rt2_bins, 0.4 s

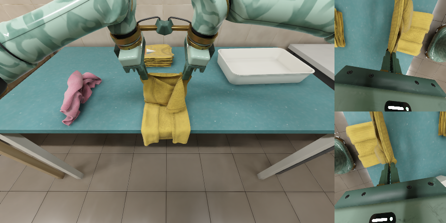R 600 -62 173, 26 14 -96, 97 0 26, 4. L 599 75 174, 26 -14 -95, -96 0 -27, 4. Base. Head 0 49. Camera 226 0 417, 66 0 -75, 0 -100 0

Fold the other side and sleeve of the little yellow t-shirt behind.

0 160 128 125 128 128 128 250 160 129 125 128 128 128 253 128 128 128 128 128
